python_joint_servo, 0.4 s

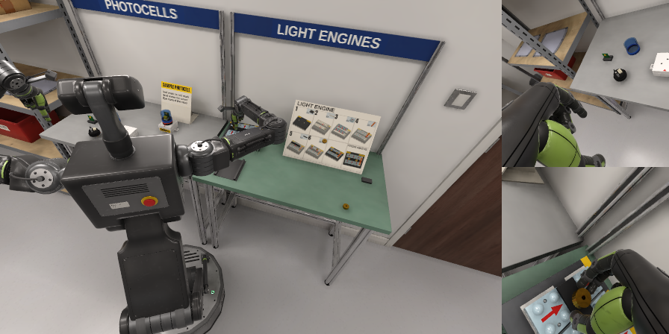R joints 88 72 -96 90 74 -48 25, 545 -429 83, 0 0 -100, 100 -1 0, 30, tips 15 25 124, 23 69 125, 6 70 125, -10 40 65, -21 39 59. L joints 144 74 -104 123 89 -98 63, 380 331 334, -1 0 -100, -95 -32 1, 36, tips 15 -12 124, 15 -82 125, 6 -43 74, -10 -40 66, -22 -39 59. Torso joints 425. Base. Camera -562 -219 870, 68 -20 -70, -23 -97 5
right.servo_j([1.536, 1.254, -1.669, 1.571, 1.295, -0.839, 0.438])
right.gripper.move(0.030)
right.move_thumb(0.015, 0.025, 0.124)
right.move_index(0.023, 0.069, 0.125)
right.move_middle(0.006, 0.070, 0.125)
right.move_ring(-0.010, 0.040, 0.065)
right.move_little(-0.021, 0.039, 0.059)
left.servo_j([2.509, 1.293, -1.819, 2.147, 1.551, -1.717, 1.097])
left.gripper.move(0.036)
left.move_thumb(0.015, -0.012, 0.124)
left.move_index(0.015, -0.082, 0.125)
left.move_middle(0.006, -0.043, 0.074)
left.move_ring(-0.010, -0.040, 0.066)
left.move_little(-0.022, -0.039, 0.059)
torso.move(0.425)
base.move(0.000, 0.000, 0.000)

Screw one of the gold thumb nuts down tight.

right.servo_j([1.446, 1.193, -1.540, 1.283, 1.913, -0.921, -0.637])
right.gripper.move(0.029)
right.move_index(0.024, 0.068, 0.125)
right.move_middle(0.006, 0.069, 0.125)
left.move_index(0.015, -0.081, 0.125)
left.move_middle(0.006, -0.044, 0.074)
left.move_little(-0.021, -0.039, 0.060)
